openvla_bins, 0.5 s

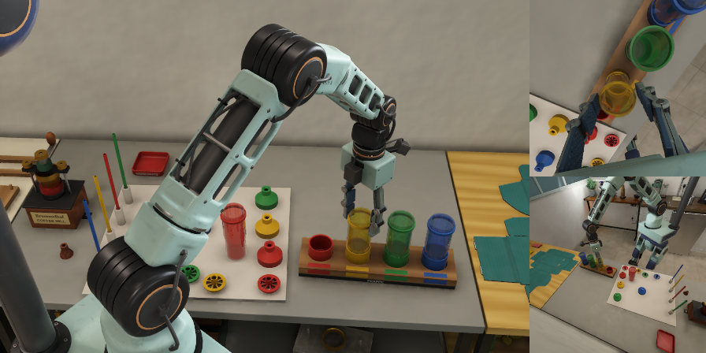R 210 90 1307, 3 77 64, 63 48 -61, 64. Base. Camera 1058, -3 -77 -64

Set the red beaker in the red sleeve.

127 118 119 128 128 128 129 128 128 128
